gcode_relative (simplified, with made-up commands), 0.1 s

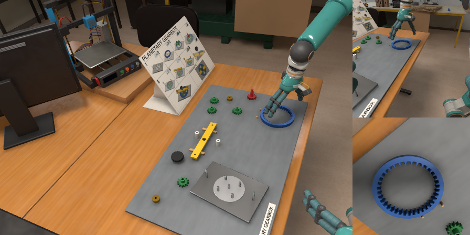R 399 -341 821, 11 -4 -99, 81 59 6, 126, tips 0 -84 141, 12 82 142, -12 82 142. L 374 170 958, -4 -96 -26, -100 5 -5, 126, tips 0 75 145, 12 -74 147, -12 -74 147. Base. Camera 634 577 1575, 15 -74 -65, -99 -10 -12

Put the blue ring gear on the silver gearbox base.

G4 P0
